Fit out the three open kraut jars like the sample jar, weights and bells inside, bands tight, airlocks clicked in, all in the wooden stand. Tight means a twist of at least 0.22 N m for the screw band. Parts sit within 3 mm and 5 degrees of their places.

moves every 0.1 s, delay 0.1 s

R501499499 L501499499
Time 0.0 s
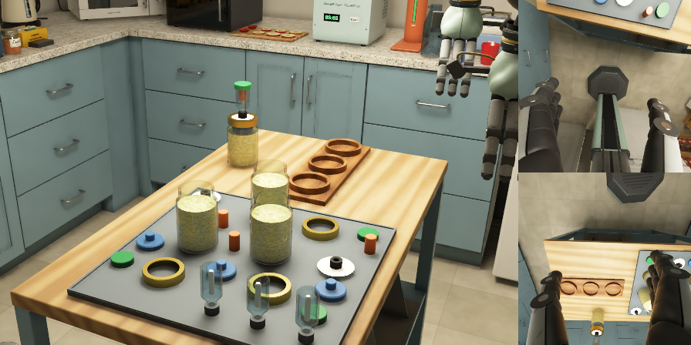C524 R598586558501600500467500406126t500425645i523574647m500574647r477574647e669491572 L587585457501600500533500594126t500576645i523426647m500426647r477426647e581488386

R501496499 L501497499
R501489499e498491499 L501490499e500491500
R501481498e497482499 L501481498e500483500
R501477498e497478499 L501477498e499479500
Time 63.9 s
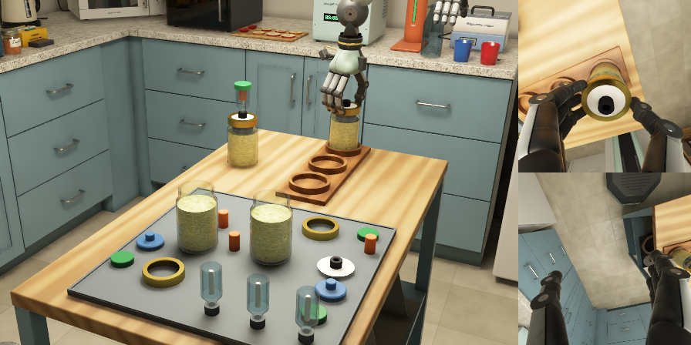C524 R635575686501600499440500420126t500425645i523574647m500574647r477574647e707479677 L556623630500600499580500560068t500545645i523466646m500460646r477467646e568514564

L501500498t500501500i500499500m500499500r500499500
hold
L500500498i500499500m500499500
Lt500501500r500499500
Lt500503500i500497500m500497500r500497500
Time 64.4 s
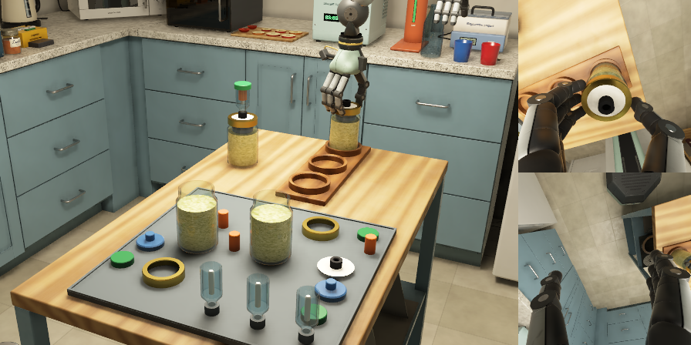C524 R636575686501600499440500420126t500425645i523574647m500574647r477574647e707479677 L556623630500600499580501560072t500548645i523464646m500458647r477466647e568514564

Lt500506500i500491500m500494500r500491500
Lt500510500i500484500m500491500r500485500
Lt500507500i500487500r500486500
Lt500503500i500493500m500496500r500492500
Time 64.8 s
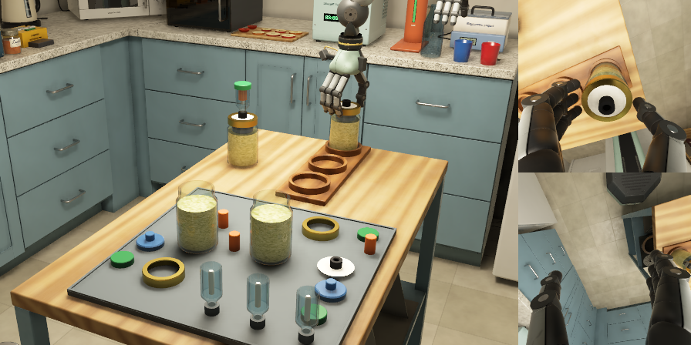C524 R635575686501600499440500420126t500425645i523574647m500574647r477574647e707479677 L556624630500600499580501560085t500555645i523453647m500451647r477455647e568514564

L501499499t500499500
L501500499t500497500
L501500499t500497500
hold
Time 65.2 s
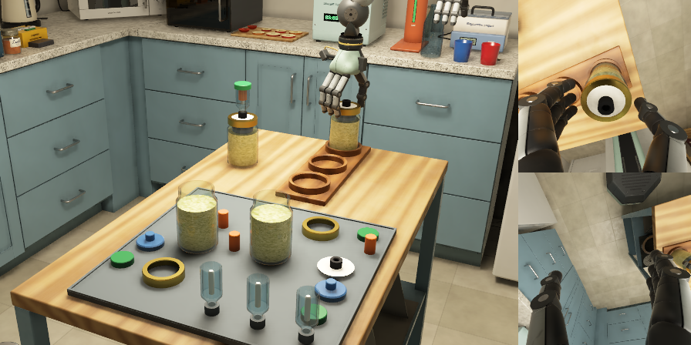C524 R636575686501600499440500420126t500425645i523574647m500574647r477574647e707479677 L556624630500600499580501560087t500554645i523449647m500449647r477450647e568514564

hold
L501493498
L501486498t500498500i500501500m500501500r500501500
L500478498501499500500t500495500i500505500m500505500r500505500
L498476496501498499500t500491500i500508500m500508500r500508500
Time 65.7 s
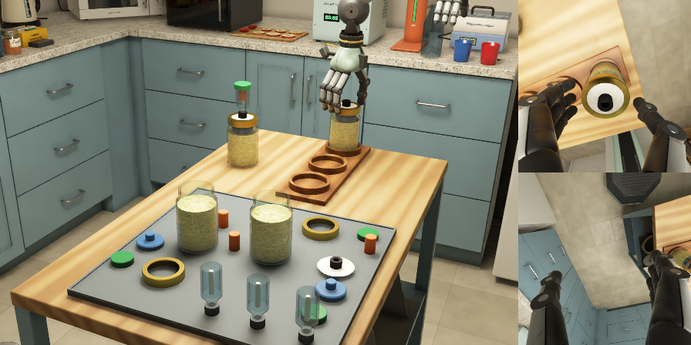C524 R635575686501600499440500420126t500425645i523574647m500574647r477574647e707479677 L556621630500600499580501560086t500553645i523449647m500449647r477450647e568512564

L492479489500495499500t500489500i500511500m500511500r500510500
L485485480500491500500t500491500i500511500m500511500r500511500
L478489471500488500500t500493500i500511500m500512500r500511500
L472492463500485500500t500495500i500505500m500505500r500505500
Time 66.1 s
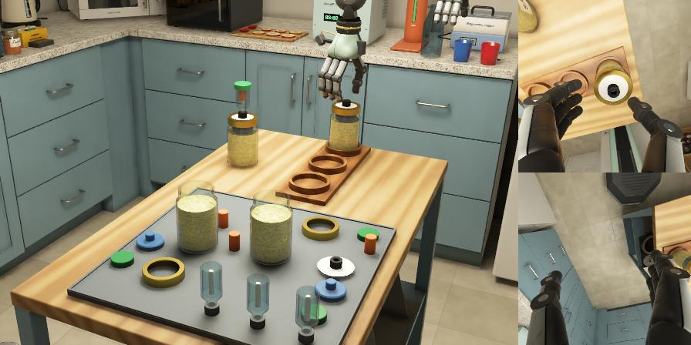C524 R636575686500600499440500420126t500425645i523574647m500574647r477574647e707479677 L553612626500600500575500566065t500543645i523460647m500460647r477460647e565507558

L469496458500483500500t500493500i500505500m500505500r500505500
L470498456500483500500t500495500i500504500m500503500
L470499455500483500500t500495500m500503500r500503500
L471499455500483500500t500498500i500501500
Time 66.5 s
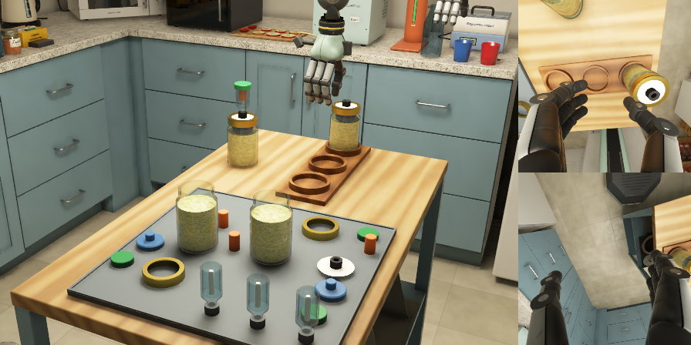C524 R635575686501600499440500420126t500425645i523574647m500574647r477574647e707479677 L540611609500600500557500582052t500537645i523467647m500467647r477467647e557506543

L473500454500483500500t500492499i500504499m500505499r500505499
L473500453499483500500t500497500i500501500m500501500r500501500
L475499453500483500500
L476499453500483500500t500501500i500499500
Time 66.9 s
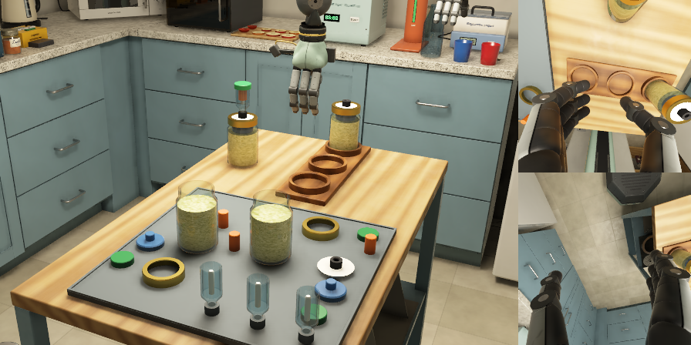C524 R635574686501600499440500420126t500425645i523574647m500574647r477574647e707479677 L527611590500600500534500594043t500532645i523470646m500471646r477471647e552507526

L477499452500483500500i500499500r500499500
L478499452500483500500e497509466
L480499451500483500500e499509465
L481500449499482500500e501507466
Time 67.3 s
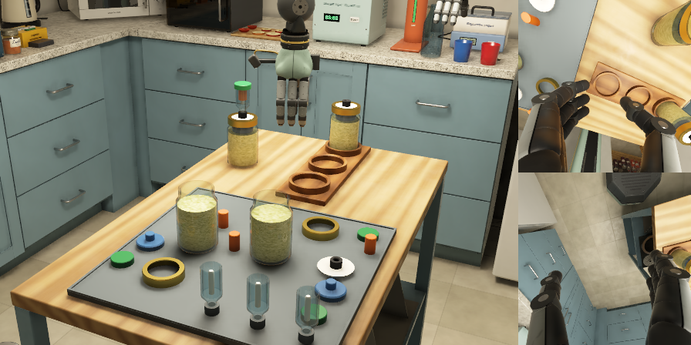C524 R635575686501600499440500420126t500425645i523574647m500574647r477574647e707479677 L517610570500600500509500600045t500533645i523469647m500470647r477469647e550509509

L482499449499482500500
L483499449500483500500
L485499449500483500500
L487499449500483500500
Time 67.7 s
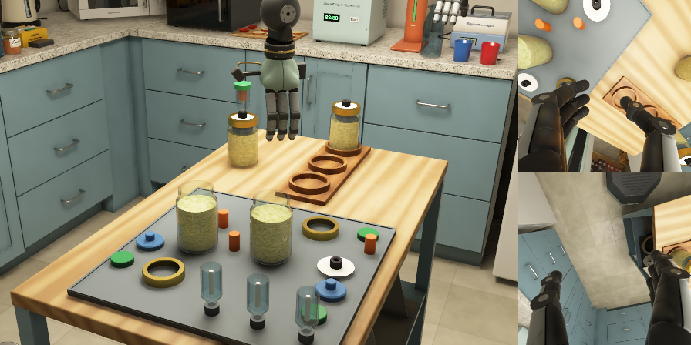C524 R635574686501600500440500420126t500425645i523574647m500574647r477574647e707479677 L508610548501600500482500598045t500533645i523469647m500470647r477469647e551511493

L488500449500483500500
L489500448499482500500
L491500448499482500500
L492501447500482501500
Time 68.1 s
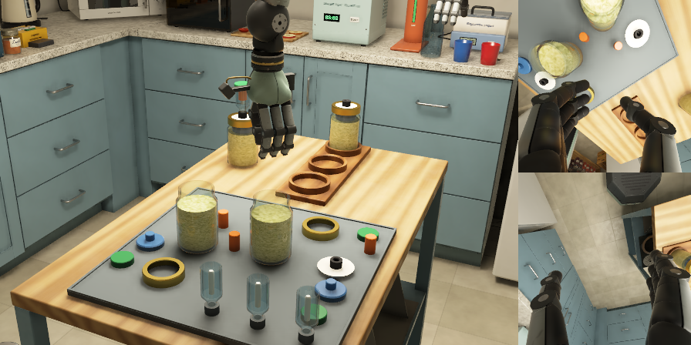C524 R635574685501600500440500420126t500425645i523574647m500574647r477574647e707479677 L502611525501600500457500590045t500533645i523469647m500470647r477469647e555514480

L494502447500483501500
L495502448500483500500
L497503448500483500500e509504483
L498504448499483500500
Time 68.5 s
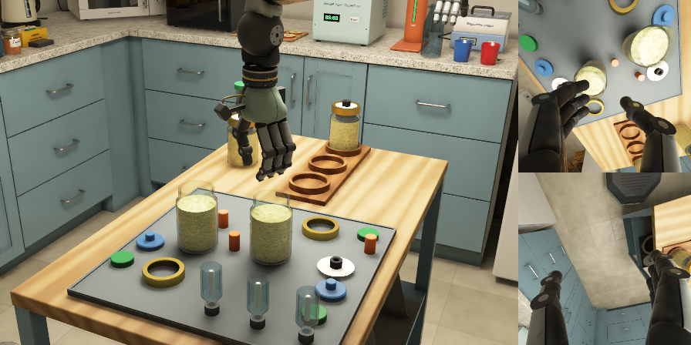C524 R635574685501600500440500420126t500425645i523574647m500574647r477574647e707479677 L498612502500600500435500576045t500533645i523469647m500470647r477469647e560518468

L499505448499483500500
L500506448500483500500
L501507447500482500500
L503509448499482500500
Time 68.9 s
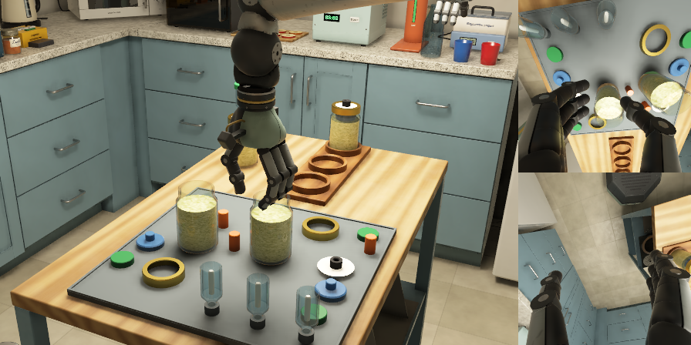C524 R635574685501600500440500420126t500425645i523574647m500574647r477574647e707480677 L497614482501600500419501559045t500533645i523469647m500470647r477469647e565521460

L504511451499483500500
L505513453499484501500
L505515461499486501500
L504517470500488500500
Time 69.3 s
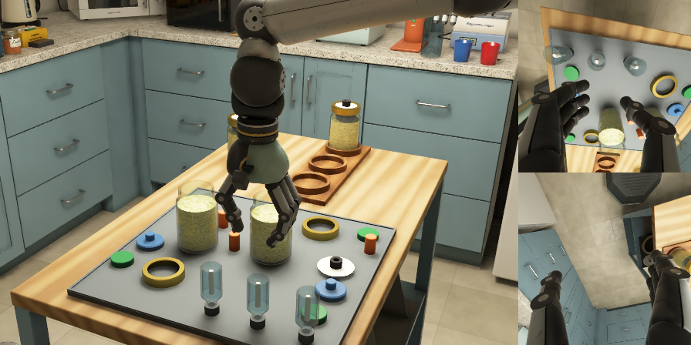C524 R635574685501600500440500420126t500425645i523574647m500574647r477574647e707480677 L498619458501600500406501533045t500533645i523469647m500470647r477469647e568525455

L502515484500493500500
L502512494499496501500
L502506499
L502501500
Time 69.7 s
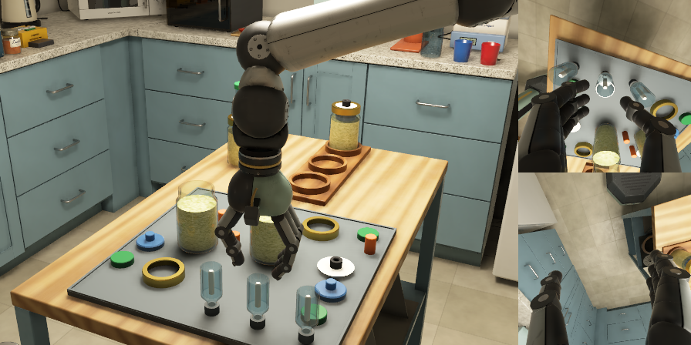C524 R635574685501600500440500420126t500425645i523574647m500574647r477574647e707480677 L499626449501600500402501522045t500533645i523469647m500470647r477469647e568527456

hold
hold
hold
hold
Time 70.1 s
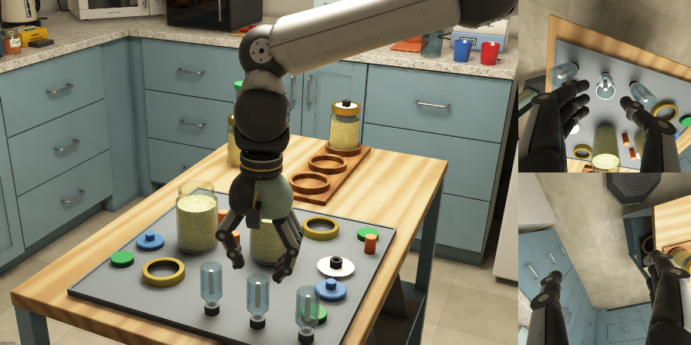C524 R635574685501600500440500420126t500425645i523574647m500574647r477574647e707480677 L499627449500600499402500521045t500533645i523469647m500470647r477469647e568527455

L502498502
hold
hold
hold
L502502501e498505503
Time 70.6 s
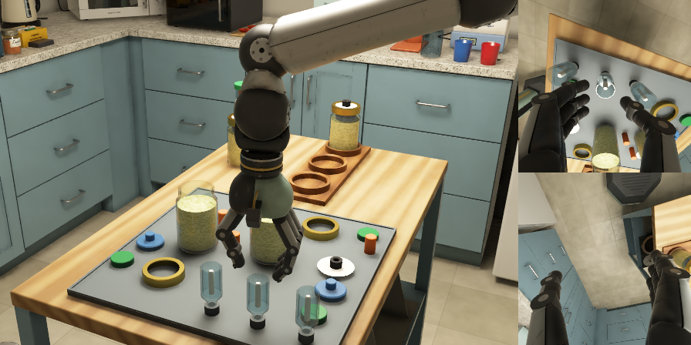C524 R635574685501600500440500420126t500425645i523574647m500574647r477574647e707480677 L499627449500600499402500521045t500533645i523469647m500470647r477469647e568527455

L502506501e497507504
Re498501500 L502511499500500499500e495507506
L501514500t500498500i500502500m500502500r500502500
L500513500t500495500i500505500m500505500r500505500
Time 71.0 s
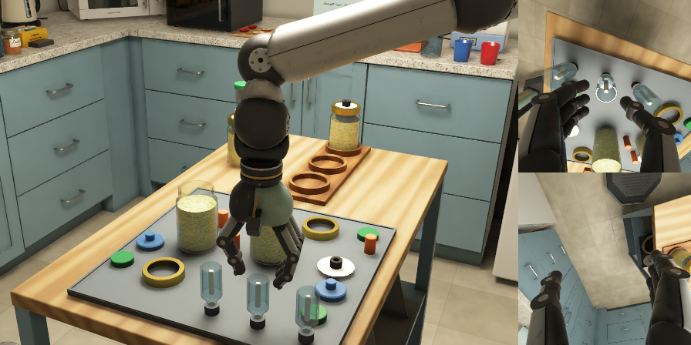C524 R635574685501600500440500420126t500425645i523574647m500574647r477574647e706479678 L499630449501600499402501521045t500533645i523469647m500470647r477469647e567529456

L501511501m500505500r500505500
L502508500t500495500i500505500m500505500r500505500
L502503500t500495500i500505500m500505500r500505500
L502500500t500495500i500505500m500505500r500505500
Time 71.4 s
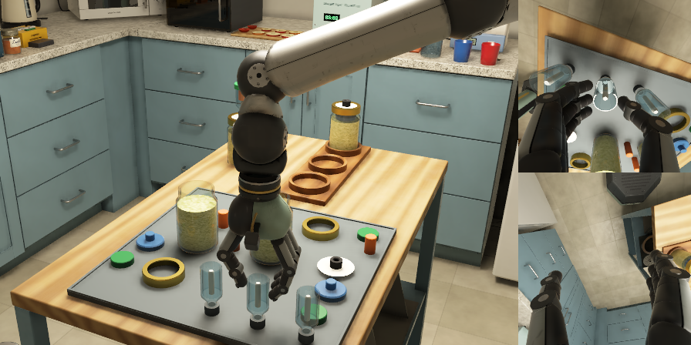C524 R635574685501600500440500420126t500425645i523574647m500574647r477574647e707480677 L499636449501600499402501521036t500528645i523474647m500475647r477474647e566532458

Lt500495500i500505500m500505500r500505500
Lt500495500i500505500m500505500r500505500
Lt500501500i500505500m500501500r500505500
Lt500501500i500505500m500500499r500506500
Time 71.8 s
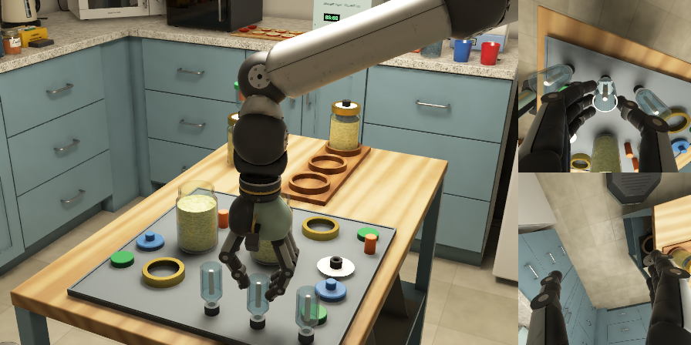C524 R635574685501600500440500420126t500425645i523574647m500574647r477574647e707480677 L499636449501600499402501521028t500524645i523480647m500478647r477481647e566532458

Li500501500r500506500
Lr500506500
Li500499500r500506500
Lr500506500
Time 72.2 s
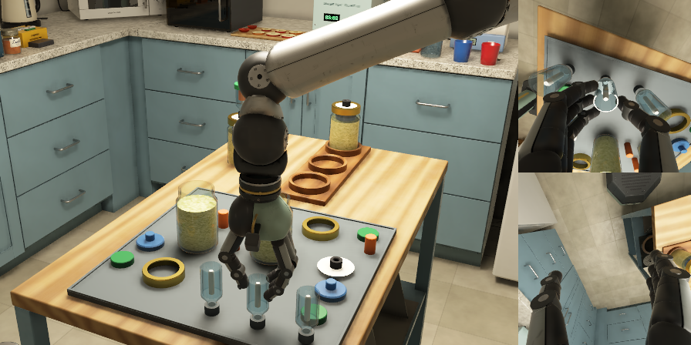C524 R635574685501600500440500420126t500425645i523574647m500574647r477574647e707480677 L499636449501600499402501521030t500526645i523482647m500478646r477487647e566532458

Lr500506500
Lr500506500
Lt500491497i500505498m500504499r500504498
Lt500482494i500510497m500509498r500506496
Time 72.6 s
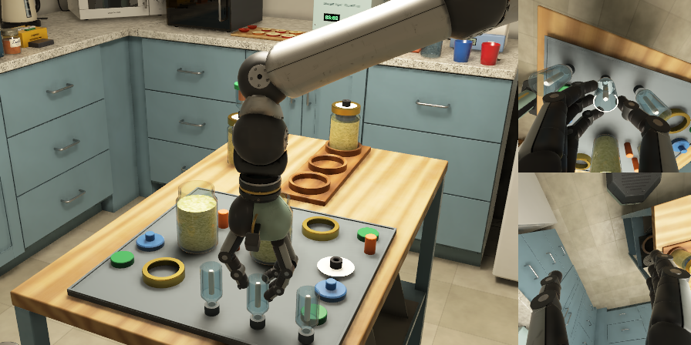C524 R635574685501600500440500420126t500425645i523574647m500574647r477574647e707480677 L499636449501600499402501521030t500526645i523481647m500478646r477494647e566532458

Lt500476490i500513495m500512496r500509494
Lt500479491m500513496r500506496
L502493500t500480492i500515495m500515495r500505498
L501485501t500481493r500502500
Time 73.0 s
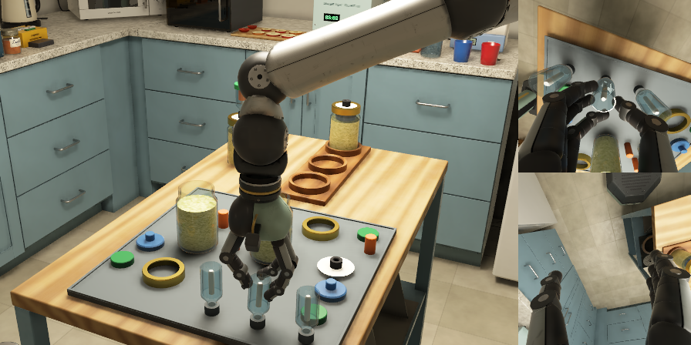C524 R635574685501600500440500420126t500425645i523574647m500574647r477574647e707480677 L499636449501600499402501521025t500520644i523482647m500478647r477502642e566532458

L501475503
L500468507
L499465517500501500500
L497465530
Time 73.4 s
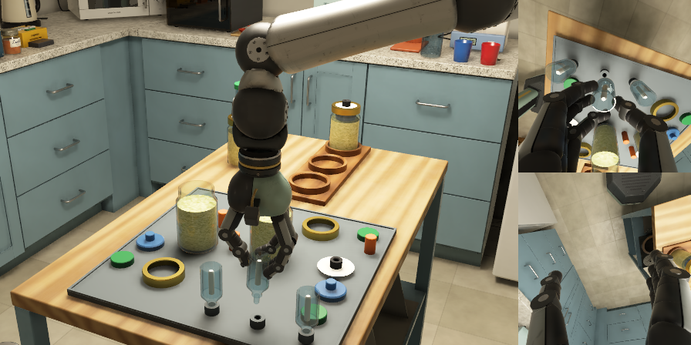C524 R635574685501600500440500420126t500425645i523574647m500574647r477574647e707480677 L499627450501600499402501521025t500520644i523482647m500478647r477504642e568529456

L496467540500501500500
L496472546500501500500
L496475549500501500500
L497478550
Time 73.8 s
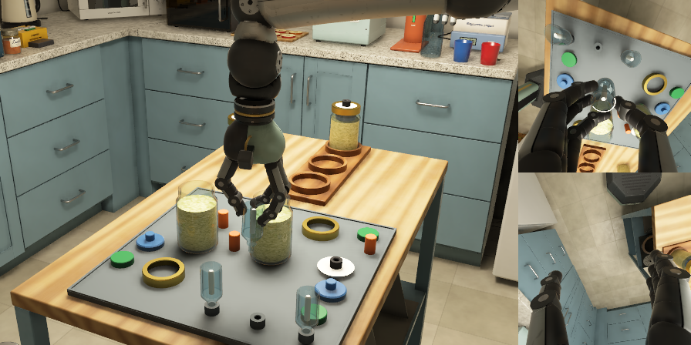C524 R635574685501600500440500420126t500425645i523574647m500574647r477574647e707480677 L496612469500600499403500523025t500520644i523482647m500478647r477504642e567525457

L498481551500501500500
L499483552500502500500
L501485551
L502485553e487482526
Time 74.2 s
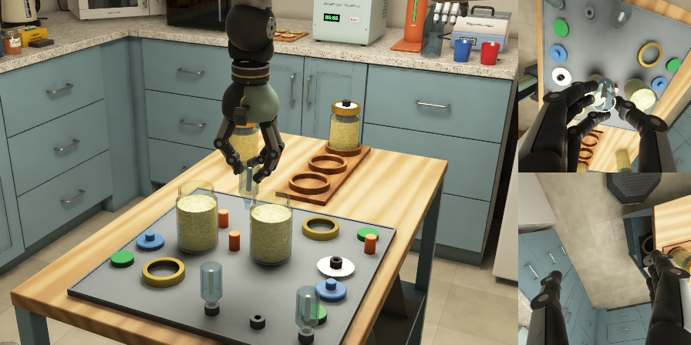C524 R635574685501600500440500420126t500425645i523574647m500574647r477574647e707480677 L494605491500600499403500525025t500520644i523482647m500478647r477504642e562521464

L504487553500501499500e487482529
L505487554500502500500e488483530
L507489553e490485529
L508489552501501500500e490487531
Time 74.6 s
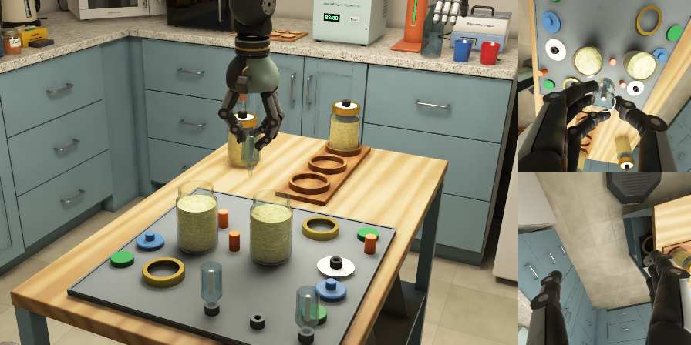C524 R635575685501600500440500420126t500425645i523574647m500574647r477574647e707480677 L496600514500600499404500526025t500520644i523482647m500478647r477504642e557514475

L510491553e491487533
L512492552500501500500e492487534
L514492552e493490534
L515494550500501500500e494494534
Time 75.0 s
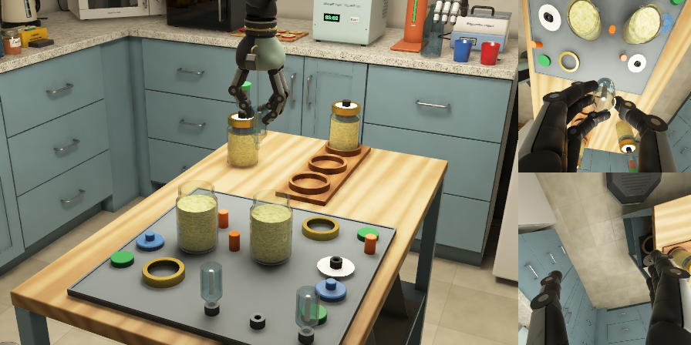C524 R635574685501600500440500420126t500425645i523574647m500574647r477574647e707479677 L500596537500600499404500527025t500520644i523481647m500478647r477504642e554508488

L517495551501502500500e495495534
L518495550e497490536
L520495550500501500500e499490538
L522496550500501500500e500494538
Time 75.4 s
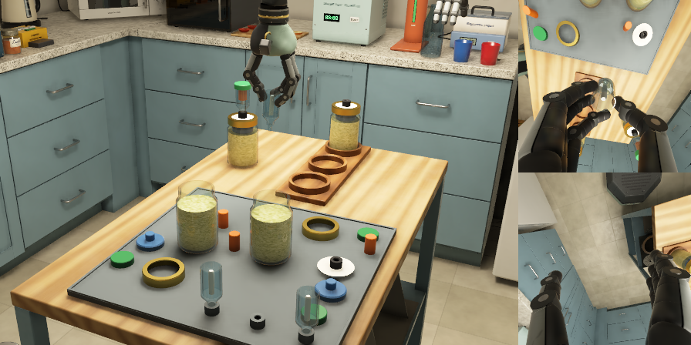C524 R635574686501600500440500420126t500425645i523574647m500574647r477574647e707479677 L507595559500600499404501529025t500520644i523481647m500478647r477504642e552504501

L523497548500501500500
L524498547501501500500t500482493i500516494m500516494
L527499547501501500500
L528499546500502500500e507494540
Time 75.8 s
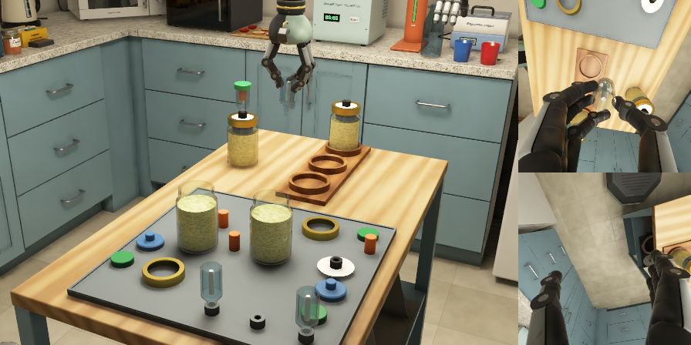C524 R635575686501600500440500420126t500425645i523574647m500574647r477574647e707480677 L517594581500600500405500530024t500520644i523482647m500478646r477504642e552503516

L529499546e510492541
L530498545e510497539
L532499543501501500500e509503537
L532500541e511503537
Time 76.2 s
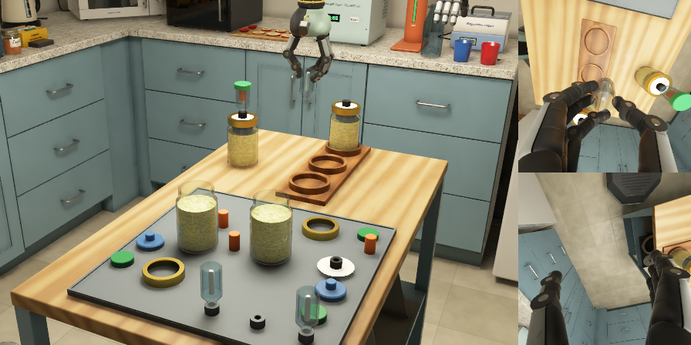C524 R635575686501600500440500420126t500425645i523574647m500574647r477574647e707480677 L529594601500600499405500532024t500520644i523482647m500478646r477504642e556501532

L534501541501501500500
L534501539500501500500
L536501538500501500500
L535502536501501500500e520499535
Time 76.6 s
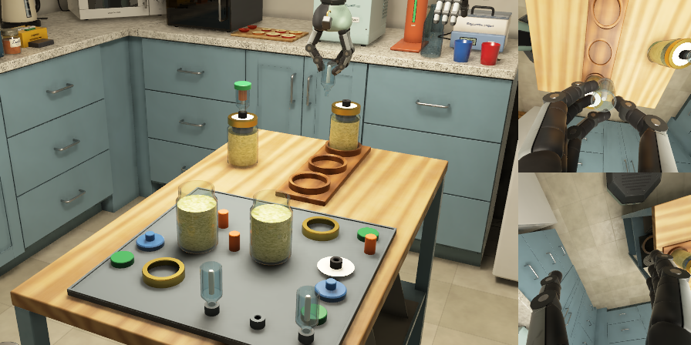C524 R635575686501600500440500420126t500425645i523574647m500574647r477574647e707480677 L544595619500600499406501534024t500520644i523482647m500478646r477504642e561502548

L531503531501502500500e520499532
L524503523e516504526
L516507513e510507518
L508508505
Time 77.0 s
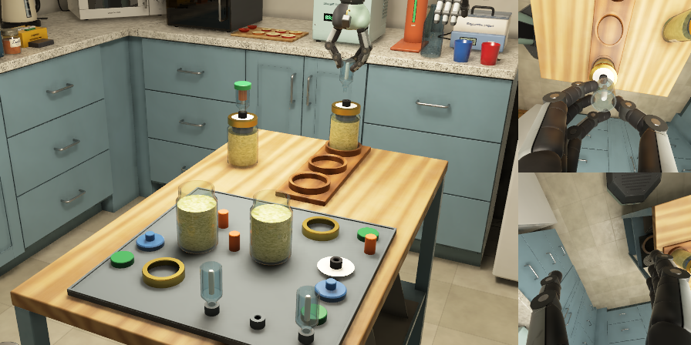C524 R636575686501600499440500420126t500425645i523574647m500574647r477574647e707479677 L555596631500600500407500536024t500520644i523482647m500478646r477504642e568502560

L502505500
hold
hold
hold
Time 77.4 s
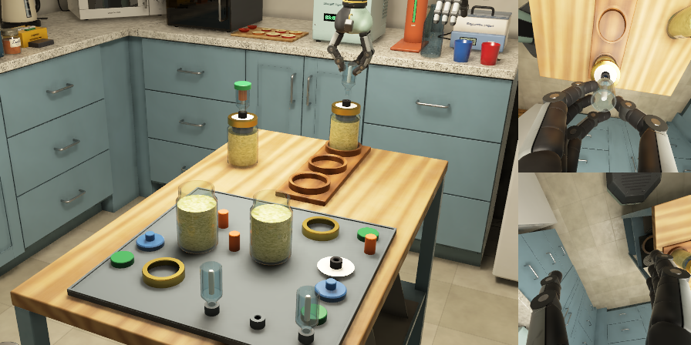C524 R635575686501600499440500420126t500425645i523574647m500574647r477574647e707479677 L557599633500600500407500536024t500520644i523482647m500478646r477504642e569503562

hold
hold
L499499497
L499500495
